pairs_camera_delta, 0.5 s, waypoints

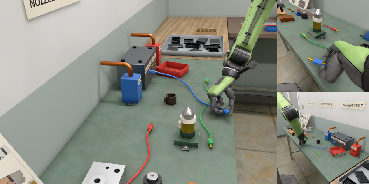R 311 81 1014, 19 98 9, -97 20 -16, 0, tips 17 35 106, 20 55 107, 7 44 64, -10 42 57. Base. Camera 1417, -5 -89 -45

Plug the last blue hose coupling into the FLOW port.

position x=-12 y=-40 z=-31 rotation rx=+10.5 ry=+14.2 rz=-2.5 thumb thumb_x=+1 thumb_y=+10 thumb_z=-5 index index_x=+1 index_y=-9 index_z=-5 middle middle_x=+0 middle_y=+0 middle_z=-1 ring ring_x=+0 ring_y=+0 ring_z=+0
